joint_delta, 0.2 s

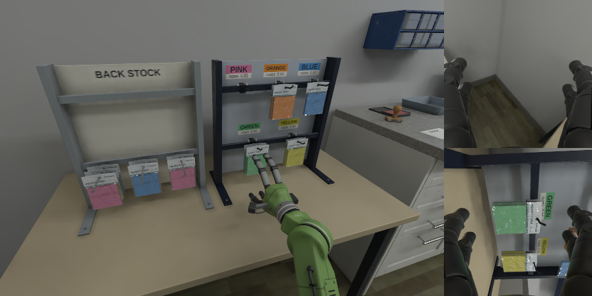R joints 5 -23 67 83 39 -46 -9, 670 -172 122, 98 21 0, 0 -1 100, 126, tips 18 -71 147, 18 72 147, -18 72 146, -18 -71 147. L joints 58 22 73 95 122 144 -135, 325 587 371, 52 83 -20, 85 -48 21, 126, tips 18 74 147, 18 -74 147, -18 -74 147, -18 74 147. Torso joints 377. Base. Head -5 27. Camera 123 -7 513, 89 -8 -46, -9 -100 0

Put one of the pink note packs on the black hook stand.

R411460522518353527597500t500500500i500500500m500500500r500501500 L501500500500501500500500 B500500500 E499500
